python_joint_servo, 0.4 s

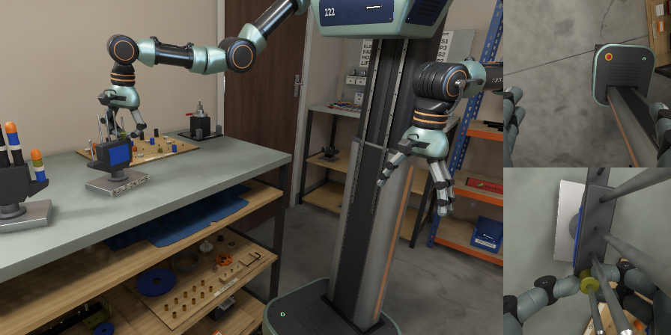R joints 39 6 57 1 -92 43, 629 -309 983, 7 -7 -99, 69 -72 10, 9, tips 0 -15 130, 12 12 131, -12 12 131. L joints -53 15 141 9 -87 102, 150 262 952, 0 0 -100, 0 -100 0, 126, tips 0 75 145, 12 -74 147, -12 -74 147. Torso joints 891. Base. Camera 764 585 1226, -50 -79 -36, -85 52 4
right.servo_j([0.687, 0.104, 0.990, 0.010, -1.606, 0.745])
right.gripper.move(0.009)
right.move_thumb(0.000, -0.015, 0.130)
right.move_index(0.012, 0.012, 0.131)
right.move_middle(-0.012, 0.012, 0.131)
left.servo_j([-0.926, 0.262, 2.467, 0.156, -1.526, 1.774])
left.gripper.move(0.126)
left.move_thumb(0.000, 0.075, 0.145)
left.move_index(0.012, -0.074, 0.147)
left.move_middle(-0.012, -0.074, 0.147)
torso.move(0.891)
base.move(0.000, 0.000, 0.000)

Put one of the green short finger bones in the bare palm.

right.gripper.move(0.023)
right.move_thumb(0.000, -0.020, 0.130)
right.move_index(0.012, 0.020, 0.131)
right.move_middle(-0.012, 0.019, 0.131)
